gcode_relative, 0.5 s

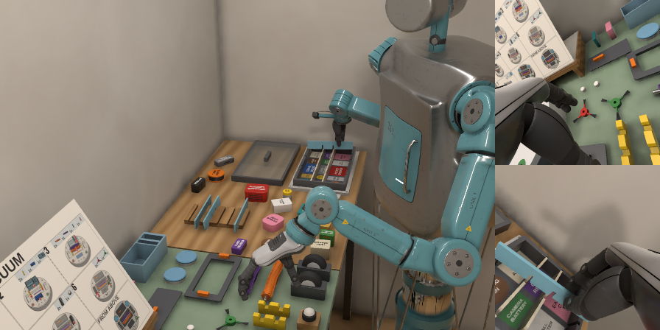R 64 -571 858, -3 -5 -100, -47 -88 6, 0, tips 15 39 124, 24 53 126, 7 54 125. L 523 238 906, 0 0 -100, -100 0 0, 96, tips 15 12 123, 21 -106 124, 4 -106 125. Base. Camera 758 1203 1668, -18 -89 -43, -98 21 -3

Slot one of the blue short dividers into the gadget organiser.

T1 G91 G1 X-1.3 Y-1.1 Z-7.3 A-0.5 B-2.0 C-1.8 S0.0
